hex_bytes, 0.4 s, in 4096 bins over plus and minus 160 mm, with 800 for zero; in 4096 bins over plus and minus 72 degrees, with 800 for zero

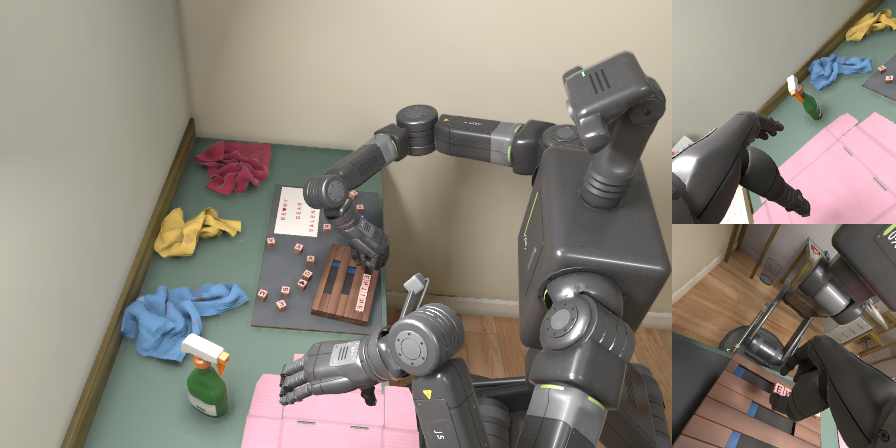R 148 942 841, 3 100 -2, 97 -3 -26, 16, tips 15 25 124, 15 68 125, 7 44 74, -10 41 66, -22 39 60. L 51 739 410, 0 100 0, 98 0 -22, 96, tips 15 12 123, 21 -106 124, 4 -106 125, -13 -107 122, -28 -104 102. Base. Camera 1014, 6 70 71, 100 -8 0

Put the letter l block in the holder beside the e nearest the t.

C5C6687E58178038F8D708008008008008008008008008008008008008008008008068007FF800800800000800800800800800800800800800800800800800800800800800800
